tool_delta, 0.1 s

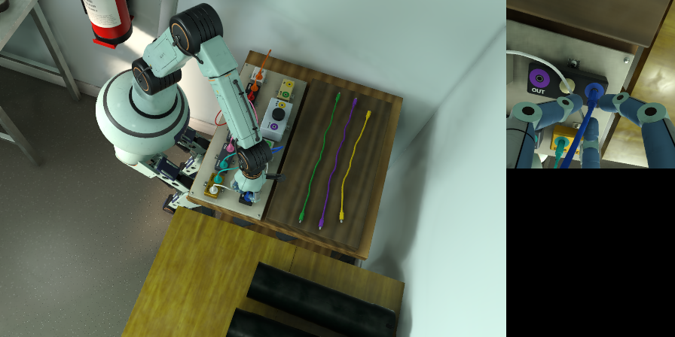R 86 1331 551, 1 100 0, -55 0 -84, 22, tips 0 -19 146, 16 10 146, -16 10 147. Base. Camera 2196, 7 90 43, 100 -8 0

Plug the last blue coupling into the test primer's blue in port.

R500500500500500500495t500504500i496497500m504497500 B500500500
